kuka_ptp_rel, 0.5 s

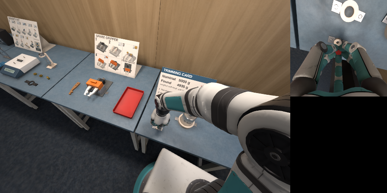R joints -50 11 132 1 37 166, 304 295 66, -1 0 -100, -45 -89 0, 13, tips 0 -14 146, 13 -4 146, 8 12 147, -9 12 146, -14 -5 146. Torso joints 593. Base. Camera 5 225 750, 52 29 -80, 49 -87 0

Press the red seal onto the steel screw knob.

PTP_REL {A1 9.62, A2 -9.49, A3 -2.04, A4 -0.32, A5 10.99, A6 -9.32}
GRIP(0.0)
